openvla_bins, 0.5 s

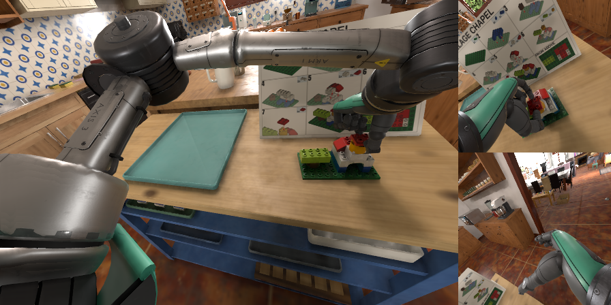R 428 -115 -119, 19 -14 97, 98 -7 -20, 96, tips 15 -12 123, 21 106 124, 4 106 125, -13 107 122, -28 104 102. L 277 -22 354, 24 75 61, -15 65 -74, 16, tips 18 -26 107, 18 -68 107, 7 -45 63, -10 -43 56, -22 -42 51. Base. Head 38 25. Camera 345, -19 -75 -63

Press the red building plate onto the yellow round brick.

128 128 128 128 128 128 255 128 128 128 128 128 128 128 128 128 128 128 128 128 128 128 129 128 131 128 128 128 0 128 128 128 128 128 128 128 128 128 128 128 128 128 128 128 128 128 128 128 128
